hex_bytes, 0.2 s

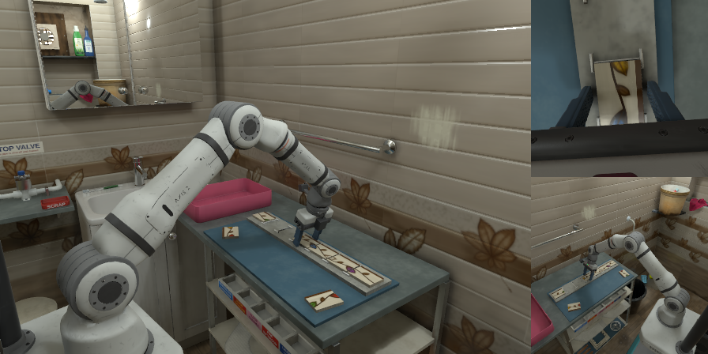R 128 523 1061, -19 94 28, 84 0 55, 68. Camera 560, 0 28 96, 100 1 0

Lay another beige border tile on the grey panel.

8057FE7E9800800800619
